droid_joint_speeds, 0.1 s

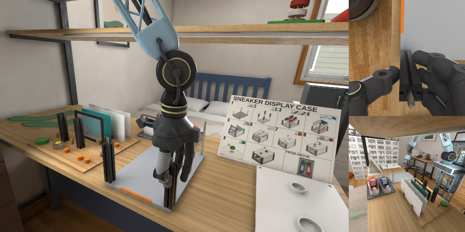R joints 6 29 -23 121 26 33 -63, 569 -227 121, 5 2 -100, 96 26 6, 22, tips 0 -22 176, 30 17 177, 0 23 178, -30 16 177. Torso joints 499. Base. Camera 259 -483 421, 73 61 -31, 65 -76 6

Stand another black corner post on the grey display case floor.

[0.00, -0.01, 0.00, 0.01, 0.00, 0.00, 0.00, 0.84, 0.000, -0.015, 0.003, 0.000, 0.012, -0.007, 0.000, 0.000, 0.000, 0.000, 0.012, -0.007, -0.001, 0.000, 0.000, 0.00]
